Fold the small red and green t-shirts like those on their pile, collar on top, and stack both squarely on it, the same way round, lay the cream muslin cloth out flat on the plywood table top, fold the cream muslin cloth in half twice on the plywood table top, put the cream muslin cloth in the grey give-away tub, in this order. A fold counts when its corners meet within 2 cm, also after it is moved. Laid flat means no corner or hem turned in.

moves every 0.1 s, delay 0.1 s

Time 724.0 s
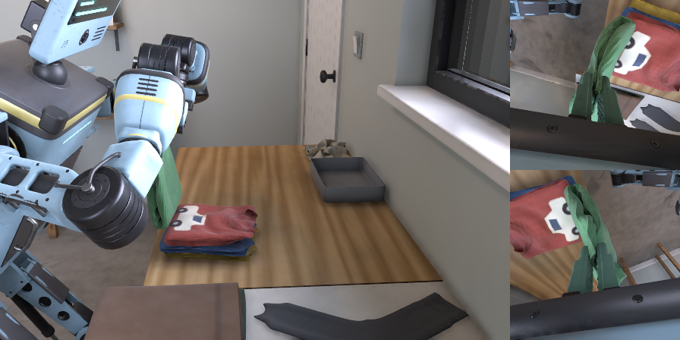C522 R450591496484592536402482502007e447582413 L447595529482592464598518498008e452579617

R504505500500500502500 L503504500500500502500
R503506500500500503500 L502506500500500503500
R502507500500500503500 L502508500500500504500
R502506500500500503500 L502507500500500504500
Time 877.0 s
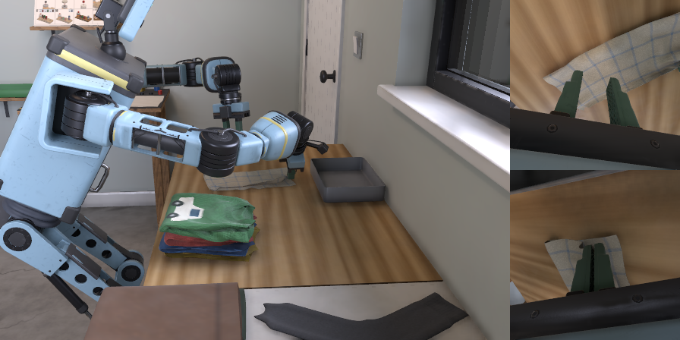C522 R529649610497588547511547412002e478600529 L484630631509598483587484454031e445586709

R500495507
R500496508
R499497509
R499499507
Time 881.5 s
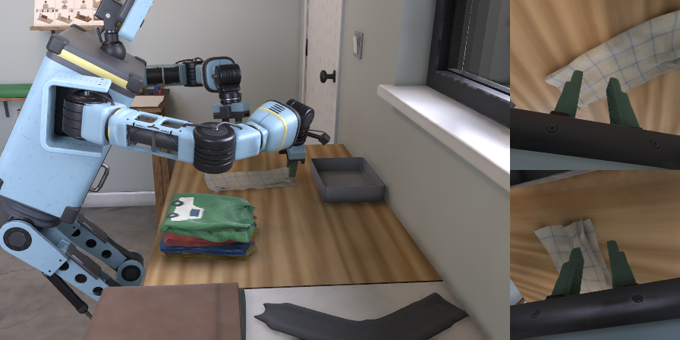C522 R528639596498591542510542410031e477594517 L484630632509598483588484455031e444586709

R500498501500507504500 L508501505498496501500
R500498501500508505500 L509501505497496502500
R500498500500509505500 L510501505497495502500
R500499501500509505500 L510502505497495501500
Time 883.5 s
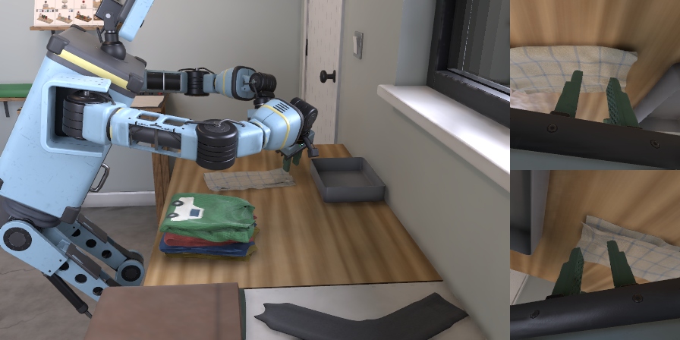C522 R528638602493588547423525442031e478593521 L512637637506592460600492499031e446594704

R500504508500514508500 L514506496497495502500
R500505507500513508500 L514507496497496502500
R501505507499513508500 L514506494496496502500
R501505508499512507500 L513507494496496502500
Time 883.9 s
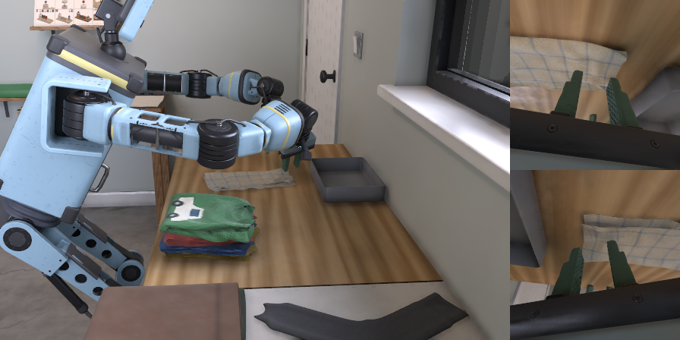C522 R529640605492588548410514459031e479593524 L518640635506590456600496506031e449595699

R500506509499511507500 L512507494497496502500
R501506508499511507500 L511507495497496502500
R500506508500511506500 L511506494497497502500
R500505507500510505500 L510506494498497502500
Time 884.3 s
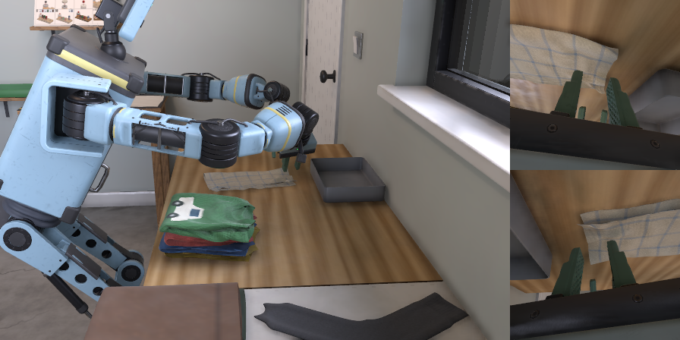C522 R529642609491587548403505474031e479595527 L523643632506588452599500511031e451597693

R501505506500509505500 L509506494498497501500
R501504506500508505500 L508505495498497501500
R500503505 L506503497
hold
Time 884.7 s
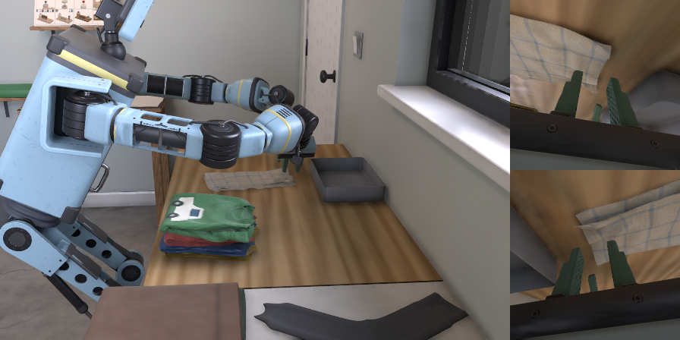C522 R529644611491586549401498485031e479596530 L526645630506587450599502515031e452598689

hold
hold
R501501500500501500500 L500502501
R502502500499503500500 L500505501500501500500
R502504500499504501500 L500507501499501501500
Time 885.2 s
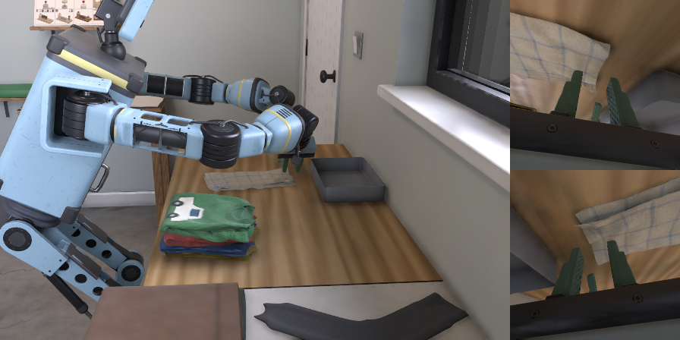C522 R529644611492587549401498486031e479596530 L526646630506587451599502515031e452598688

R502504501500504501500 L500508500499501501500
R502507500500504500500 L500509499
R501508500500504500500 L500509499
R501509500 L500508500
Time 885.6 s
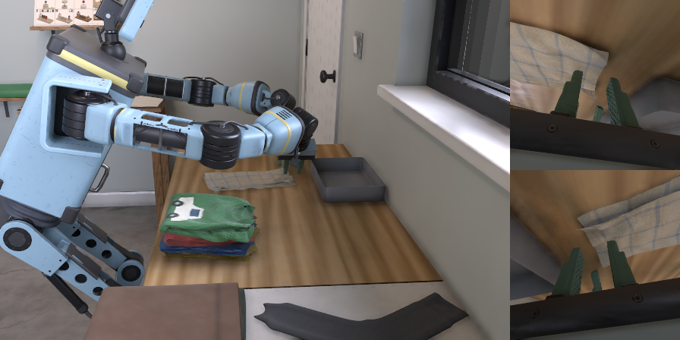C522 R530647611494587549400498492031e479597529 L526649630504586450599503514031e452600687

R501510500 L500508500
R500510500 L500507500
R500509500 L500506500
R500506500
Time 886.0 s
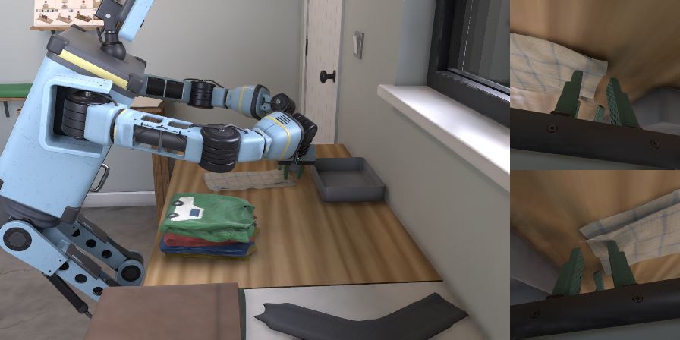C522 R530651611494587550400497493031e479599530 L526652630504586450599503513031e452601686

hold
hold
hold
R500501500 L500501500
R500503501 L500503499
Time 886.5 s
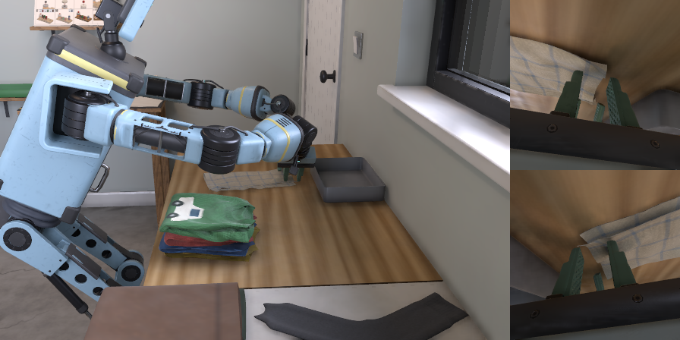C522 R530652611494587549400497493031e479599530 L526653630505586450599503513031e452601686

R499505501 L500505498
R499504501 L501504498
R500503501 L501503498
R500504502 L500503498
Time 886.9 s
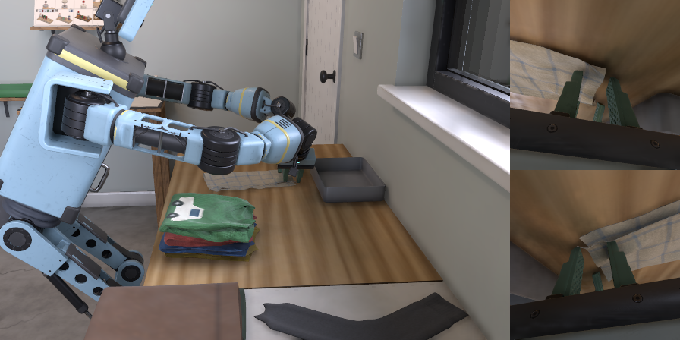C522 R530653612494587550400497493031e478600530 L526655629505586450599503513031e452602685

L500504498
hold
hold
hold
R500504501500501500496 L499504499500501500496
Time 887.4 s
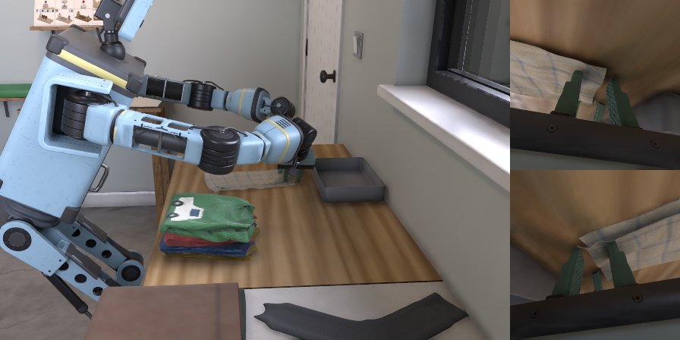C522 R530653612494587550400497493031e478600531 L526655629505586450599502514031e452602685

R499504501 L498504499
R498504500500500500496 L498504499500500501495
R498504500 L498504499
R498504500499500500496 L498504499501500500496
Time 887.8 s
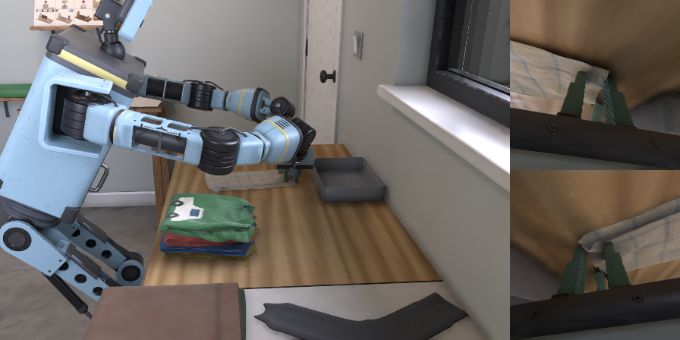C522 R529653612495586550400497494023e478600530 L526655629504586450599503513023e452602685

R497504500 L497504499
R497505500500500500496 L497504500500500500496
hold
R497505499499500500497 L498504500500500501496
